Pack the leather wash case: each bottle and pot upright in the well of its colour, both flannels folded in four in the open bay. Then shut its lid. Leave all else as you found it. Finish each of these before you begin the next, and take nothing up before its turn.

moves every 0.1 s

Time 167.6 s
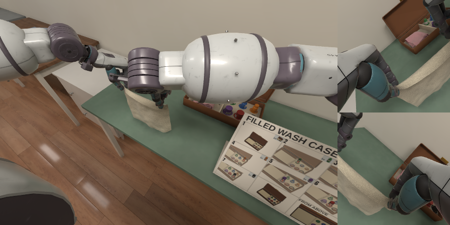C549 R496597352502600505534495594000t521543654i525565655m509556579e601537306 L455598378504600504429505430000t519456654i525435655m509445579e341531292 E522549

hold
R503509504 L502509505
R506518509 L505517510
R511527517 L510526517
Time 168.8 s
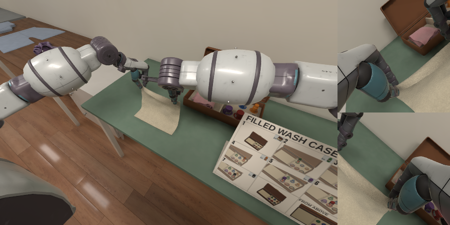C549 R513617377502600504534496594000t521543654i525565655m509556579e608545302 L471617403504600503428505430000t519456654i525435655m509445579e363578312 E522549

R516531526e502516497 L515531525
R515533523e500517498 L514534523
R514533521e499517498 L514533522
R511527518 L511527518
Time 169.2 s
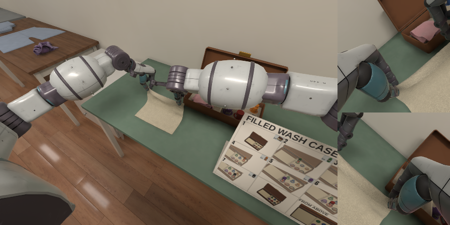C549 R518628385502600504534496594000t521543654i525565655m509556579e608552301 L477628412504600503428505430000t519456654i525435655m509445579e373588317 E522549

R509520514 L508521513
R504511507 L504511507
R502503503
hold
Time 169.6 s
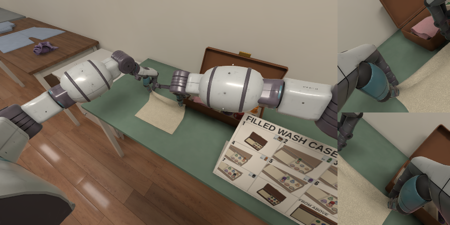C549 R521635390502600505534495594000t520543654i525565655m509556579e607555301 L480636417504600503428505430000t519456654i525435655m509445579e377592319 E522549

hold
hold
R500501500
hold
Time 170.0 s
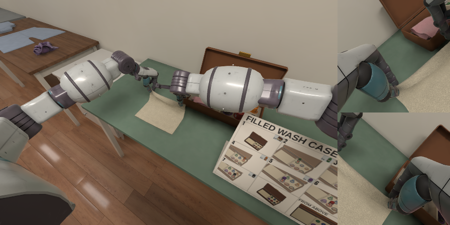C549 R521635390502600505534495594000t520543654i525565655m509556579e607556301 L480636417504600504428505430000t519456654i525435655m509445579e377592319 E522549

hold
hold
R493501491500497500500 L496502490500502500500
R486503481500495500500e502500499 L491504479500503500500
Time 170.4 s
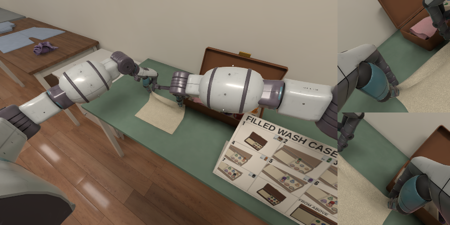C549 R520636388502600505531495595000t520543654i525565655m509556579e607556300 L479636414504600503427505432000t519456654i525435655m509445579e376591318 E522549

R478505470500492500500e502501499 L485505467500505500500
R474506466500491500500e501503499 L483505461500506500500
R474510464500492500500e499507499 L482510460500505500500
R477515467500494500500e497510500 L483515463499504499500
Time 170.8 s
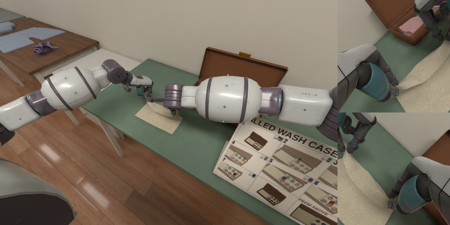C549 R510639375501600506521494598000t521543654i525565655m509556579e608557301 L472639400504600504423506437000t519456654i525435655m509445579e364586310 E522549

R481519471e495514500 L484520468499502499500
R484523474499499500500e493517500 L485522474
R488524480e493516500 L489524481
R492524487e494516499 L492524487
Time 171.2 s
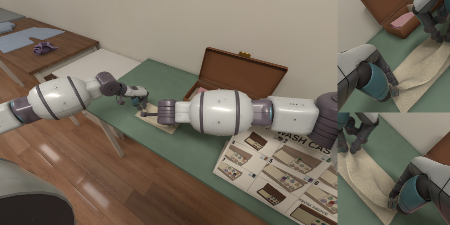C549 R504648365501600505519495598000t521543654i525565655m509556579e606563301 L467648390505600504422506437000t519456654i525435655m509445579e356580302 E522549

R499522497e496513499 L498523496
R503519503e498510498 L502519503
R503512504e499506499 L504512505
R501505503e500502499
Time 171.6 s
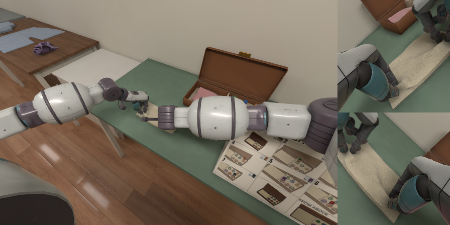C549 R504654366501600505519495598000t521543654i525565655m509556579e604567300 L467654390505600503422506437000t519456654i525435655m509445579e357584301 E522549

hold
hold
hold
L500501500
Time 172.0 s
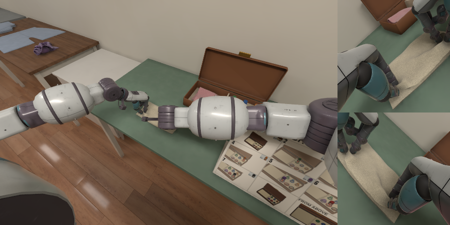C549 R504654366501600505519495598000t521543654i525565655m509556579e604568300 L467655390505600503422506437000t519456654i525435655m509445579e357584301 E522549

hold
R500501499t502516495i502486495 Lt504483495i503516494
R500501498t501503498i500501500m500499504 L498500499t503497498i501501499m500501504
R500501497t501483500i498524502m500500507 L497500498t502517500i497474502m500500507
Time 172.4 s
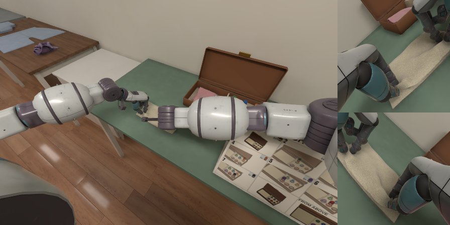C549 R504654366501600505519495598000t521543653i525567655m509555581e604568300 L466655390505600503422506437000t520457653i525434655m509445581e357584301 E522549

R499501496t501472500i497534500m500499512 L497500497t502529500i496464501m500502510
R499501495t501470500i497532498 L497501497t501527500i496469498m500501510
R499501495t500477498i498524496m500500506 L496501498i498478495m500501505
R500501496t500484498i499516496 L496500498t500505499i499491497m500499503
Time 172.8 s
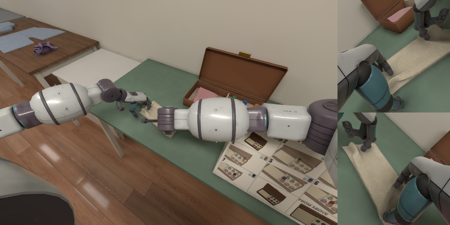C549 R504654364501600505519495598046t522513653i521604653m509554592e605568300 L465655389505600503422506437043t521485653i521396653m509447591e356582300 E522549

R499500496t499489498 L496499498t500501500i500499501
R499500496t500493499i500499501 L497500497i500504502
R499500495t500507501i501489503m500500499 L497500497
R499500495t500516501i501483502m500499496 L497500498
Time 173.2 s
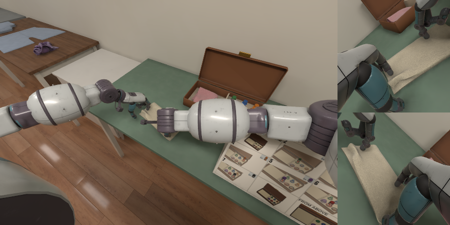C549 R503654362501600505519495598053t522507652i521606654m509555593e605569299 L464655387505600503422506437043t522486653i521398655m509446592e354581299 E522549

R499500496t500501501i500497501m500500501 L496500498
R500501496t500499501i500502500m500500502 L496500497
R500501496t500498500i499500500 L496500497
R499501496t500506500i500492500m500500499 L497500497
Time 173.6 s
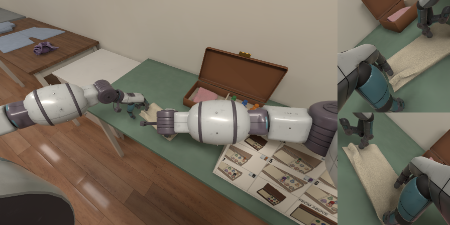C549 R503654360501600505519495598042t522514653i521599654m509554593e605569299 L462655386505600503422506437043t522485654i521398655m509446592e353579298 E522549

R499500496t500509500i501489500m500499496e500498501 L497500497
R499500496t500508500i501491499e500498501 L497500497
R499500496m500500496e500499501 L497500498
R499501495t500503500i500498500m500500496e500501500 L497501498
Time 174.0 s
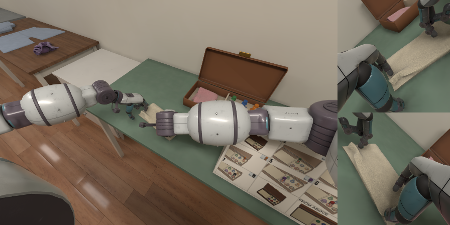C549 R503654359501600505519495598029t521522653i522589654m509554589e605569299 L461654385505600503422506437043t522485654i521398655m509446592e352577298 E522549

R499501496m500500496 L496501498
R500500496m500501497 L497500497
Ri500499500m500501500 L498500498
Rm500500502
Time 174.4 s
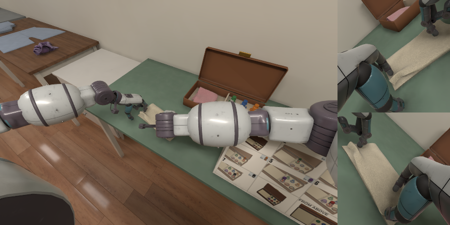C549 R502654357501600505519495598027t522523653i522588654m509555585e605569299 L460654384505600503422506437043t522485654i521398655m509446592e351576297 E522549

Rm500500503
Rm500500503
Rm500500503 L500500500t500501500i500499500
R500493500 L500492500t500505500i500496500
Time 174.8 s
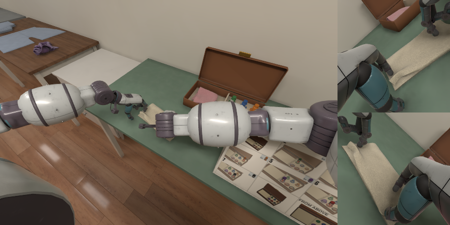C549 R502654357501600505519495598027t522523653i522588654m509554589e605569299 L460654384505600503422506437044t522486654i521398655m509446592e351575297 E522549

R500482500m500500502 L500481500t500508500i500492500
R503467499e507480501 L502467499500501500500t500510500i501490500
R508457496i499505500m500500503e512472500 L505458497500502500500
R518452492t500496500i499509500e522468494 L507460497501506500500i500496500
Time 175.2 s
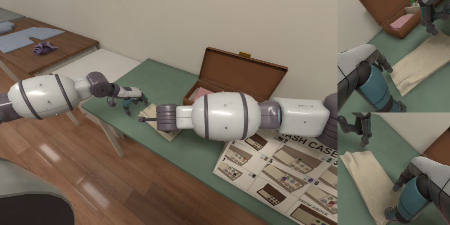C549 R505640356501600506519494598029t522523653i522591654m509554592e608562299 L461641384505600504421506439059t522496654i522387655m509446592e349570298 E522549

R527455487t500493500i499511500e530470487 L508473496501511500500
R535457485t500492500i500508500e536471481 L508483496501515500500
R537459484e538471477 L508486497501516500500
R538459483e538470474 L508486496501515500500
